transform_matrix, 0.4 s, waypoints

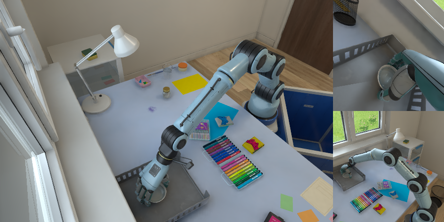R 715 715 26, 0 0 -100, 50 87 0, 86, tips 18 3 148, 25 106 149, 4 107 149, -15 102 144, -33 104 130. Camera 567 1115 903, 18 -70 -70, -97 -24 -1
matrix: -0.866 0.500 -0.001 0.715 0.500 0.866 -0.002 0.715 0.000 -0.002 -1.000 0.026; gripper: 0.086; thumb: 0.018 0.003 0.148; index: 0.025 0.106 0.149; middle: 0.004 0.107 0.149; ring: -0.015 0.102 0.144; little: -0.033 0.104 0.130

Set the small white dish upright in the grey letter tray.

matrix: -0.866 0.500 -0.001 0.715 0.500 0.866 -0.001 0.715 0.000 -0.002 -1.000 0.026; gripper: 0.106; thumb: 0.018 -0.006 0.148; index: 0.025 0.118 0.149; middle: 0.004 0.118 0.149; ring: -0.015 0.118 0.144; little: -0.033 0.116 0.126
